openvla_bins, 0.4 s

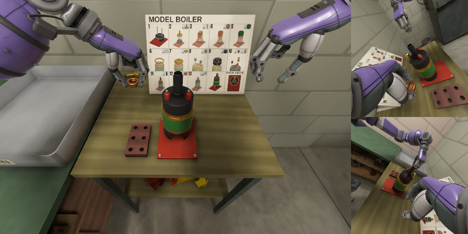R 216 -93 323, 0 67 74, -97 -19 17, 31, tips 15 24 125, 24 70 126, 6 70 125, -10 40 66. L -121 -97 400, -1 66 75, -97 19 -18, 20, tips 15 -30 124, 24 -67 125, 6 -64 125, -10 -42 56. Base. Head 0 48. Camera 411, 0 -67 -74

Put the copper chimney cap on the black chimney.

128 128 128 128 128 128 83 128 128 128 128 128 128 128 128 128 128 128 128 182 109 82 128 128 128 15 128 128 128 128 128 128 128 128 128 128 128 128 128 128 128 128 128
